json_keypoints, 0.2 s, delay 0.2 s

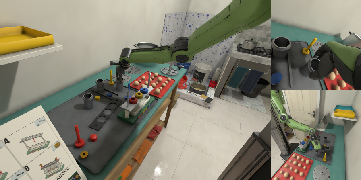R 483 -596 86, 0 0 -100, 25 -97 0, 46, tips 16 14 124, 24 75 125, 6 76 126, -10 41 58. Base. Camera 442 227 545, -7 -84 -55, -100 3 7
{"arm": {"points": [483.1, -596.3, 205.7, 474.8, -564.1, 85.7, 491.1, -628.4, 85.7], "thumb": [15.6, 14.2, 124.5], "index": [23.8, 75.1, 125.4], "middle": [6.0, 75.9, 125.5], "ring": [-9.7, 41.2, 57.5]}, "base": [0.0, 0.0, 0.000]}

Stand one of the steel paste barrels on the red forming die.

{"arm": {"points": [487.7, -541.8, 251.1, 480.0, -518.8, 130.8, 494.7, -568.4, 131.5], "thumb": [16.3, 33.5, 121.4], "index": [22.8, 67.0, 123.6], "middle": [5.9, 66.1, 123.1], "ring": [-9.7, 42.1, 56.4]}, "base": [0.2, 0.0, -0.001]}
